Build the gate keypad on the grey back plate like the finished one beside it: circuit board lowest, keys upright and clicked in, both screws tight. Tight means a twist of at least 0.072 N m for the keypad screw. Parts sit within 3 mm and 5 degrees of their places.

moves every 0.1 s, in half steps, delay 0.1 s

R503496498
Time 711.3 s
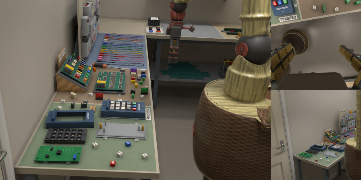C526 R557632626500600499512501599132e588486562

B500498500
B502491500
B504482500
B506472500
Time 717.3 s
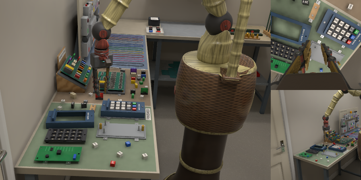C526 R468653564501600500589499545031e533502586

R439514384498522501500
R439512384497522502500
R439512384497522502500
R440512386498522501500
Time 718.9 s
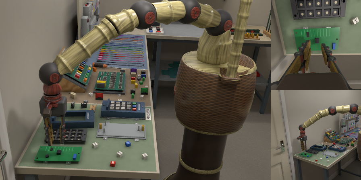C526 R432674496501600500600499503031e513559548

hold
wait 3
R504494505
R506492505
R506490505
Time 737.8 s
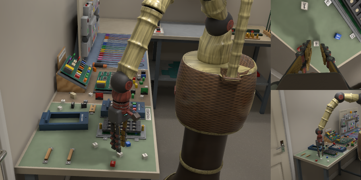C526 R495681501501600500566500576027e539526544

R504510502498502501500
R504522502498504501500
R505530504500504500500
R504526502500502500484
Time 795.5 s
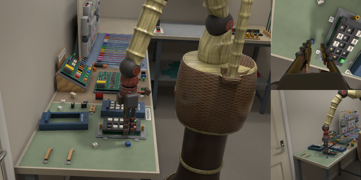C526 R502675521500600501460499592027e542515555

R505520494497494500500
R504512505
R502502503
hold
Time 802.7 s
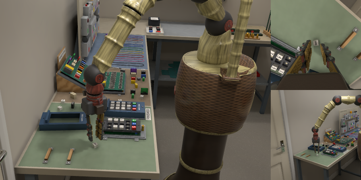C526 R468681515500600501419500442027e526532554

hold
R503508500500496500500
R504520499500492500500
R504530499
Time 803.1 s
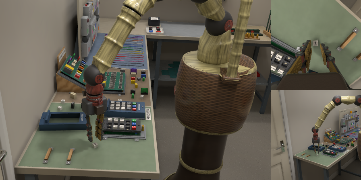C526 R468682515500600501420500441027e526532554

R502526499498496501484
R502522503
R502514503
hold
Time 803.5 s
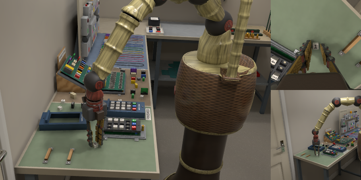C526 R468688515500600500421500438027e524537553

R503498500
hold
hold
hold
R502496503500500500490
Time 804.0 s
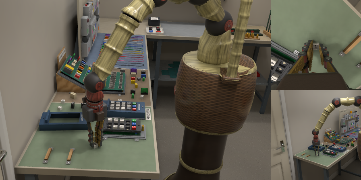C526 R468689514500600500421500438017e524538552

hold
hold
hold
R503476500
R503454500
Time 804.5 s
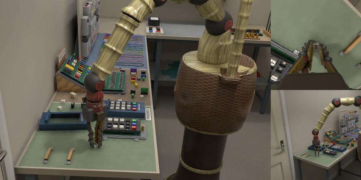C526 R468689515500600500421500438017e524538552

R501424502500504500500
R506416508500512500500
R510432517500544500500
R518464532499578498500
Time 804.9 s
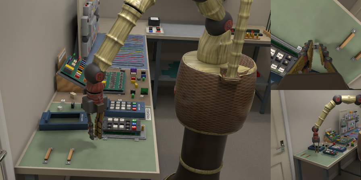C526 R468677515500600500419500441017e527529555

R524490540499598498500
R522496541500604500500
R524498540502604499500
R525496539500604500500
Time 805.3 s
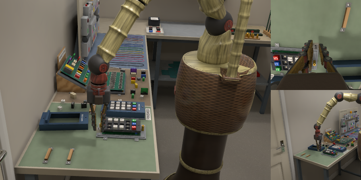C526 R472673521500600500400500497017e529523559

R524496540500604500500
R525496541500604500500
R524496540499604498500
R522496538500600500500
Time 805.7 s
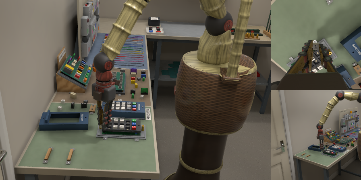C526 R476673529500600500423500564017e531520562

R523498535500590500500
R518496532500578500500
R516502526500566500500
R512508521500552500500
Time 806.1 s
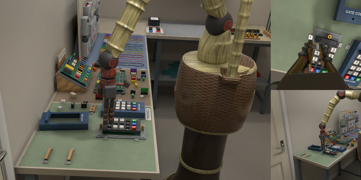C526 R480673536500600500476500597017e532517566

R509518513500532500500
R506520505
R504514502
hold
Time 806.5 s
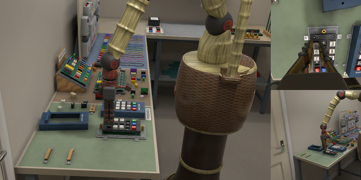C526 R481676539500600500501500600017e531518566

hold
R502496503498502501500
hold
hold
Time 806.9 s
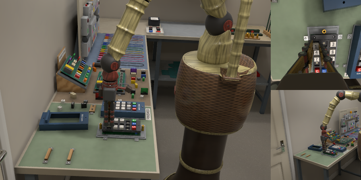C526 R481677539500600500501500600017e531519566

R501502502
R501510502500500500510
R503516500500500500507
R503514500
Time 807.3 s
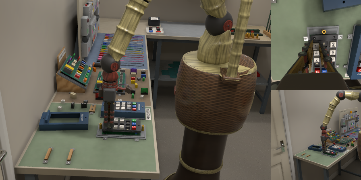C526 R481678539500600500502500600017e530520566

hold
hold
Re477500489
hold
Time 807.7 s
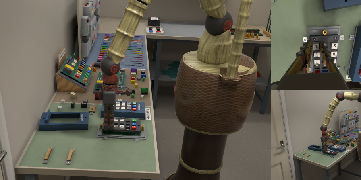C526 R481681539500600500502500600024e529521565

R501498502
hold
hold
hold
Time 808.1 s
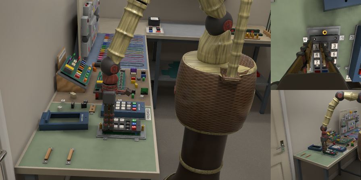C526 R481681539500600500502500600024e528521565

R501476504500500500503
R493460510500502500500
R467460529500510500500
R443478551500518500500
R417490567500524500500
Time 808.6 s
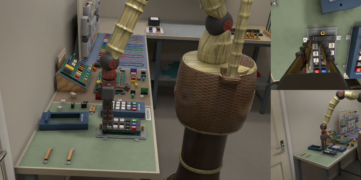C526 R479675541500600500504500600027e529518567

R408496574500526500500
R406496578500526500500
R407496577500526500500
R410494577501528502500
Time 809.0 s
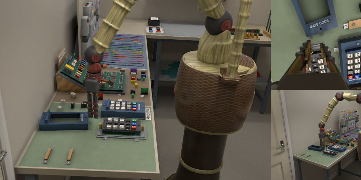C526 R460675554501600499521501598027e521522577

R407496577501528502500
R407496577501528502500
R406496578501528502500
R409496575501526502500
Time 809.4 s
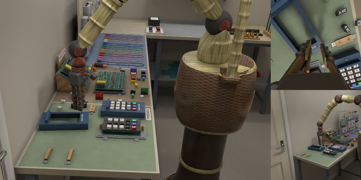C526 R441675569501600499539500592027e512529586

R414496572501526502500
R422496566501524502500
R432498556501520502500
R448508545500516503500
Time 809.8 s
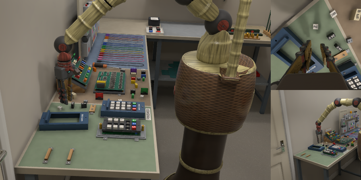C526 R423675583501600500555500583027e504539594

R465518533500512503500
R483524517
R495522506
R501512502
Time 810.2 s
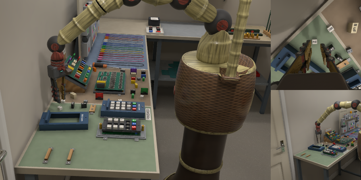C526 R414678590501600499562500578027e500548598

R504504502501500502500
hold
hold
R500508500
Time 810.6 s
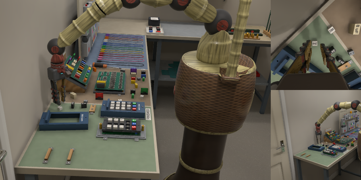C526 R414681590500600500562500578027e500549598

R499520498500502500500
R499530498
R500526500500502500484
R503520500
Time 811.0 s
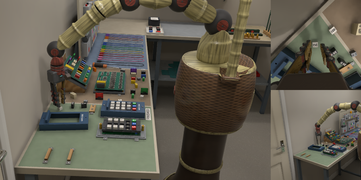C526 R413685589501600500563500578027e499553597

R504514502
R503506500
hold
hold
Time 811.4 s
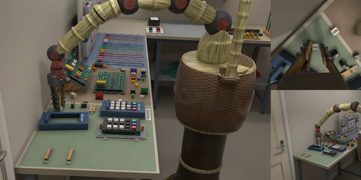C526 R414689589501600500563499577022e498556597

hold
hold
hold
R504474502498500501490
R504450502
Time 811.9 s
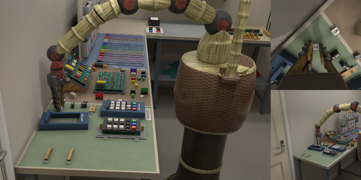C526 R413689589501600500563500577017e498556597

R507420500
R521416492502506499500
R549436469502518499500
R584468445500532500500
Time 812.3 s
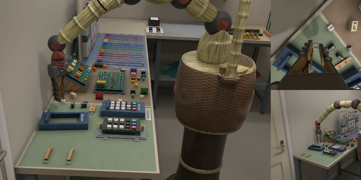C526 R415674588499600500565500576017e501545597

R606492431499538498500
R609494432499540498500
R609496432499540498500
R609498432499542498500
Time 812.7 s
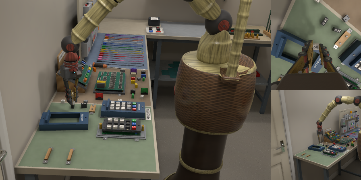C526 R436673575499600500583500556017e510531590

R609498432499542498500
R609498432499542498500
R607496433499540498500
R605496434499540498500
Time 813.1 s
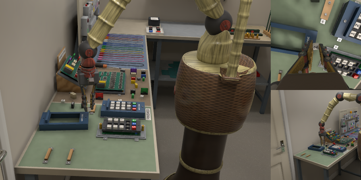C526 R457673561499600500595500530017e519522582

R596496441497536500500
R585498446497532500500
R568502458499526498500
R555508468499520498500
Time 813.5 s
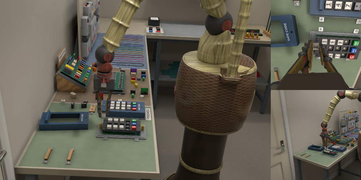C526 R476673549499600500600501506017e528516574

R533516481499512498500
R514520492
R504516499500502500500
R501504502
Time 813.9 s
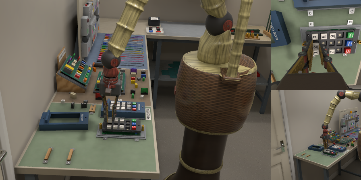C526 R481677546500600500600500499017e530517570

hold
hold
hold
R501504502
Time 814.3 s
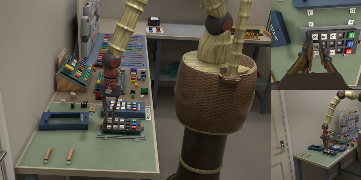C526 R481677546500600500600500499017e530517570

R501512502499500498510
R503516500499500498507
R501514502
hold
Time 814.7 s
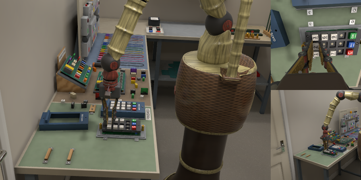C526 R481680546501600500600499499017e528519569

R504500502
hold
hold
hold
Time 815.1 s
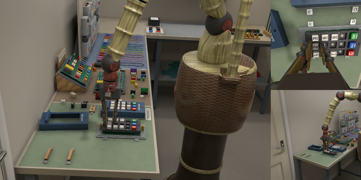C526 R481681546500600500600500499024e528520569

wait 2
R499476506500498500503
R491458511500492500500
R464458536500476503500
R441478562500458500500
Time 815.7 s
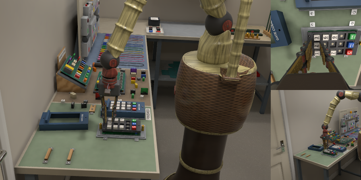C526 R480676547500600500600500502024e529517570

R418492581500446500500
R408496588500440500500
R408498591501438502500
R409496590501436502500
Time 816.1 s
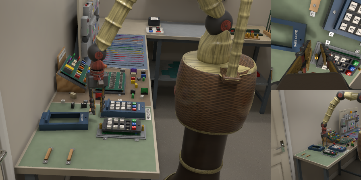C526 R463675562501600499592500539027e522519580

R409494590501436502500
R409494590501436502500
R411496591501436502500
R409498590502438503500
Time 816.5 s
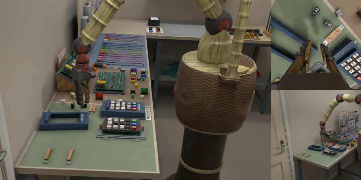C526 R444675580501600499567500574027e514526591

R409498590502438503500
R413496587501440502500
R420496580501444502500
R430496570501450502500
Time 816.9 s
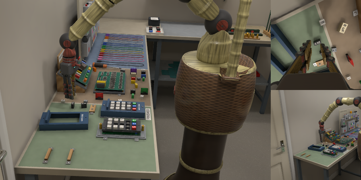C526 R425675597501600499531500595027e506535601

R446506556501460502500
R460516541501472502500
R481526521501484502500
R494524509
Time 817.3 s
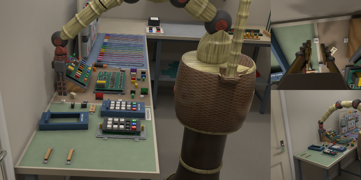C526 R414678607501600499506500600027e501546607

R501514502
Re490512500
hold
hold
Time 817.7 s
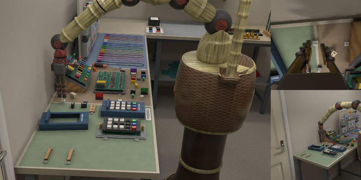C526 R414680607500600500504500600027e499549607

hold
R503510500500498500500
R503522500500494500500
R503532500
R500526500500498503484
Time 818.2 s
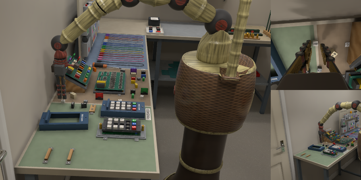C526 R414683607501600500503500600027e499551607

R503522500
R503512500
R504506502500500500500
hold
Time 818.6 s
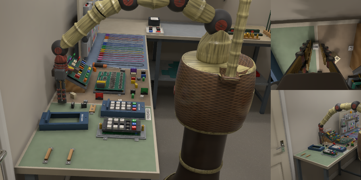C526 R414688607500600500502500600027e498554607

hold
hold
hold
hold
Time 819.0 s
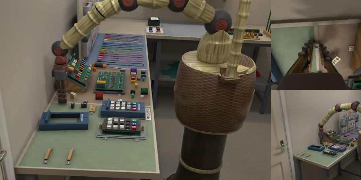C526 R414689607500600500502500600017e498555607

hold
R503474500500500500490
R503452500
R506424498500498500500
R517418493500492500500
R544434468500476500500
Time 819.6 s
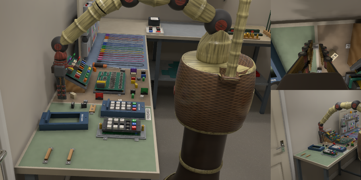C526 R414681607500600500501500600017e499549607

R575464443499458498500
R598490427500448497500
R598494424502446499500
R598496424499444498500
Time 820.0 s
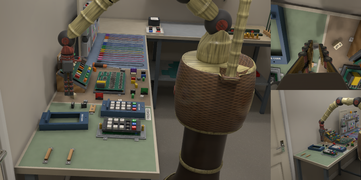C526 R426673598499600500477500597017e506533602

R599498426499444498500
R601496428499444498500
R599496426499446498500
R599496426499446498500
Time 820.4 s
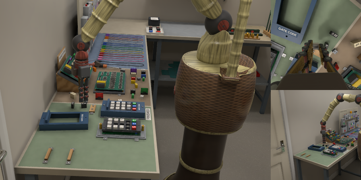C526 R446673583499600500442499582017e514523593

R601498425500446497500
R601498425500444497500
R600496423499444498500
R597496426499446498500
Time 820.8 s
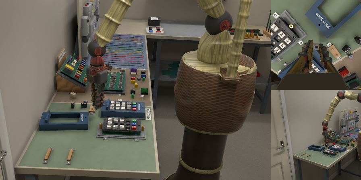C526 R466673568500600501416499554017e523516584

R595496429499448498500
R588496437499452498500
R578498444499458498500
R563502454499466498500
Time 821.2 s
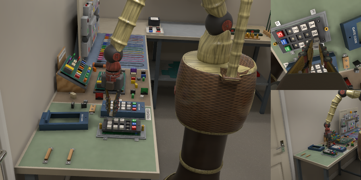C526 R485673553500600501402500521017e532512574

R546510465499474498500
R528518480499486498500
R513522493497494500500
R504514499
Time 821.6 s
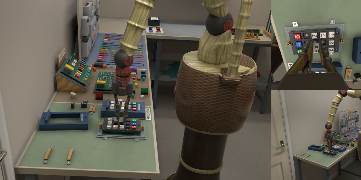C526 R495675546500600501400500502017e535512568

hold
hold
hold
hold
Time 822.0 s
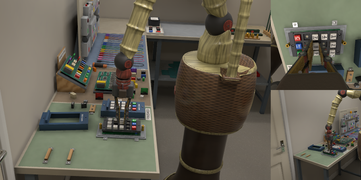C526 R495677546500600500400500501017e535513568

R502504503
R502510506500500500510
R502516506500500500507
R502512503
